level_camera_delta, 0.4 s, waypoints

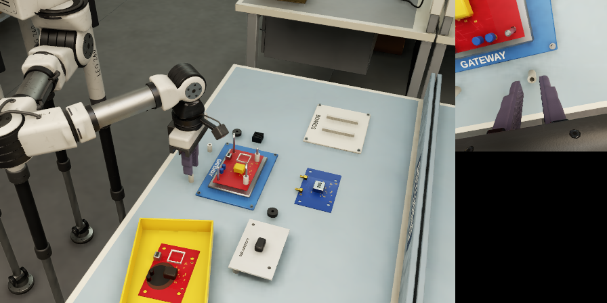R -81 787 907, 0 100 0, -34 0 -94, 22. Base. Camera 837, 0 63 77, 100 -1 0

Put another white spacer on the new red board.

R500526500 B500500500
